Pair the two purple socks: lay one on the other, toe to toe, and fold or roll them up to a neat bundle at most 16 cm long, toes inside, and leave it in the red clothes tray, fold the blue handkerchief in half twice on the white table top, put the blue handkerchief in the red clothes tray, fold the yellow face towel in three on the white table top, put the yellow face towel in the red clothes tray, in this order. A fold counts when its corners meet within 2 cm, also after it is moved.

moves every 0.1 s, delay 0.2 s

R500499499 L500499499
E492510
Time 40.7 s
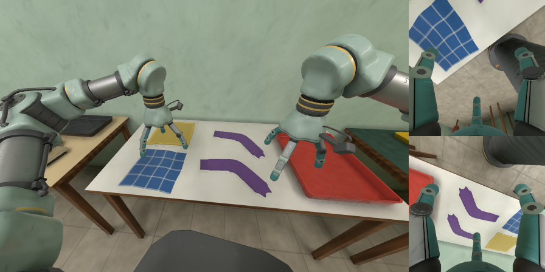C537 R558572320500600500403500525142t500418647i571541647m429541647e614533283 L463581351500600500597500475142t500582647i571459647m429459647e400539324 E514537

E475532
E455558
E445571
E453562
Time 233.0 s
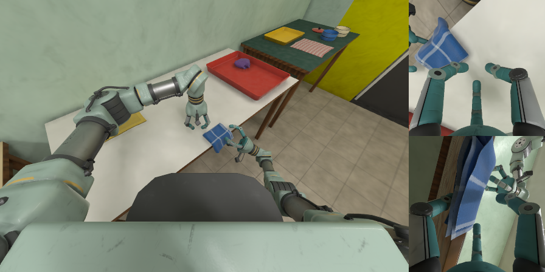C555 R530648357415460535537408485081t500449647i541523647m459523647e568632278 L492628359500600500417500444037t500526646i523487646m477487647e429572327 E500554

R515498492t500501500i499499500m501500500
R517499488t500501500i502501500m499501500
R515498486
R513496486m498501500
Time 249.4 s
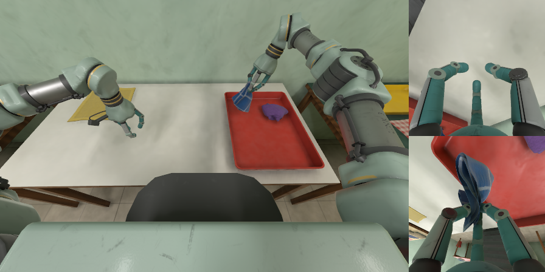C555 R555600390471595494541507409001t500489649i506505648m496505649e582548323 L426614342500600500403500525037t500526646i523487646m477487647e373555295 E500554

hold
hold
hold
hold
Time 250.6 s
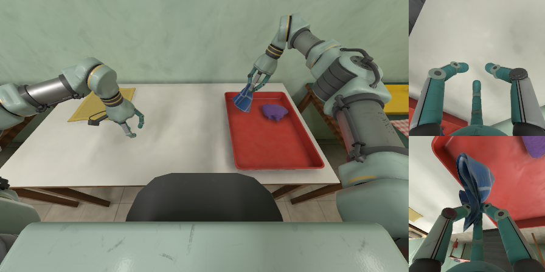C555 R555600390471596494542507409001t500489649i506505648m496505649e582548323 L426614342500600500403500525037t500526646i523487646m477487647e372555295 E500554

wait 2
R498502502502507503500
R495506508504514505500
R493510512506520507500
R492511515507522508500
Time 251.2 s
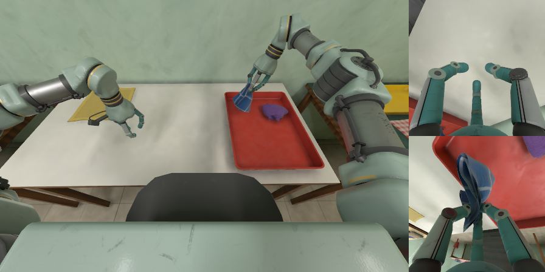C555 R555601391470595496539508408001t500489649i506505648m496505649e583549323 L426614342500600500403500525037t500526646i523487646m477487647e373555295 E500554

R493511515507523508500e512528494
R493512514507523508500
R497516506508521508500
R501519497508517507500
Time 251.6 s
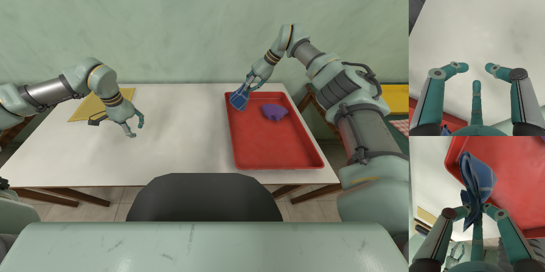C555 R552605397462592513511518402001t500489649i506505648m496505648e589558321 L426614342500600500403500525037t500526646i523487646m477487647e372555295 E500554

R507519484508511506500
R511517475508505505500
R514514468508502505500
R516513466508500504500
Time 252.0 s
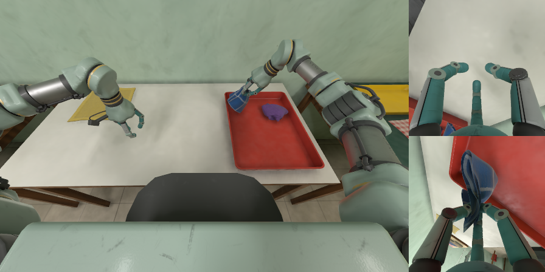C555 R553611395459587527495527404001t500489649i506505648m496505648e601569313 L426614342500600500403500525037t500526646i523487646m477487647e372555295 E500554

R516513465508500504500
R516514466508499504500
R515517467508500504500
R515519468508500504500
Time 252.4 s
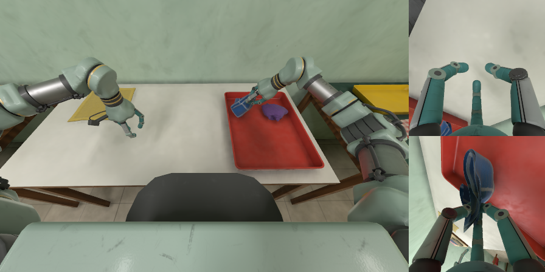C555 R557616386456583534493535406001t500489649i506505648m496505648e611575304 L425614342500600500403500525037t500526646i523487646m477487647e372555295 E500554

R513519471507500504500
R511517475506499504500
R507511483
hold
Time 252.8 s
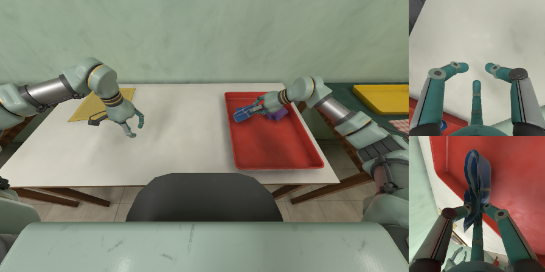C555 R562622376452577542491543410001t500489649i506505648m496505648e622583288 L425614342500600500403500525037t500526646i523487646m477487647e372555295 E500554

hold
R499499498500500500500
hold
hold
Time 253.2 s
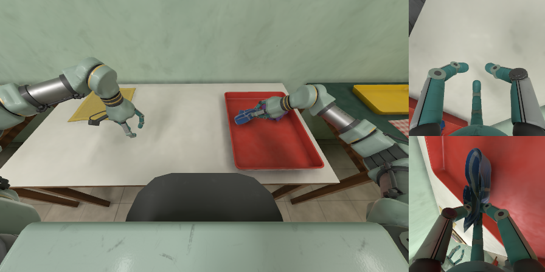C555 R563624374451576542492544411001t500489649i506505648m496505648e623584285 L425614342500600500403500525037t500526646i523487646m477487647e372555295 E500554

R500499499
hold
hold
hold
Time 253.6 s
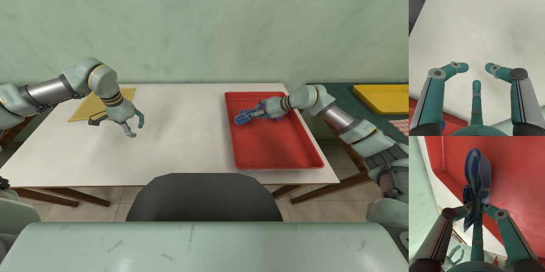C555 R563624373451576543491544411001t500489649i506505648m496505648e623584285 L426614342500600500403500525037t500526646i523487646m477487647e372555295 E500554

R503501492502499499500
R507504484504497499500
R511507476506495499500
R513509473507494499500
R512513474507494499500
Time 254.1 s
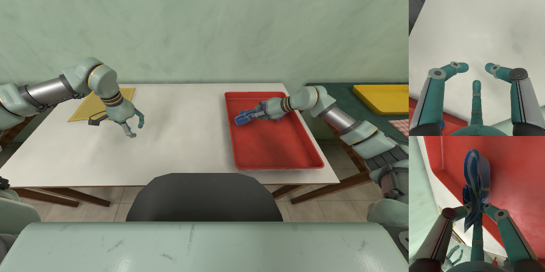C555 R563625372451576543493546411001t500489649i506505648m496505648e625584283 L426614342500600500403500525037t500526646i523487646m477487647e373555295 E500554

R512516476508494499500
R510517479508494500500
R508516482508494500500
R505510487
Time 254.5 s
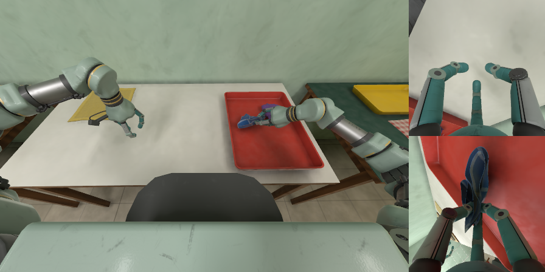C555 R567629364449573546499553415001t500489649i506505648m496505648e629585274 L425614342500600500403500525037t500526646i523487646m477487647e372555296 E500554

R503505493
hold
hold
R499499499
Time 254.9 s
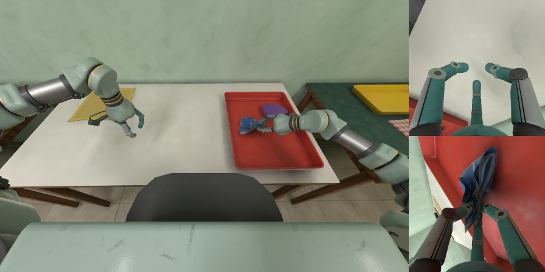C555 R569633359447570548503558419001t500489649i506505648m496505648e632585268 L425614342500600500403500525037t500526646i523487646m477487647e372555296 E500554

hold
hold
hold
hold
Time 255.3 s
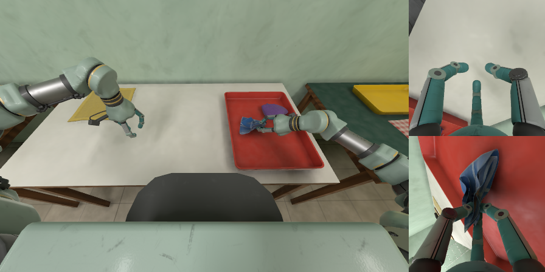C555 R569634359447570548503558419001t500489649i506505648m496505648e632586268 L425614342500600500403500525037t500526646i523487646m477487647e372555296 E500554

hold
R501504498502499499500
R502509496504497499500
R503514494505496498500
R503515494506495498500
R503515494506495498500
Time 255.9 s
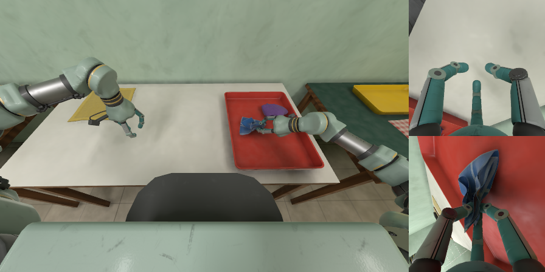C555 R569635359447569548505560420001t500489649i506505648m496505648e632586267 L426614342500600500403500525037t500526646i523487646m477487647e372555296 E500554

R502515495505496498500
R501510496504497499500
hold
hold
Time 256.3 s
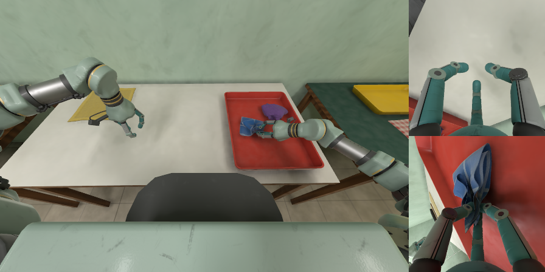C555 R570641357446567550511565424001t500489649i506505648m496505648e632588265 L425614342500600500403500525037t500526646i523487646m477487647e372555296 E500554

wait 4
R499498500
R499498501
hold
R499499500
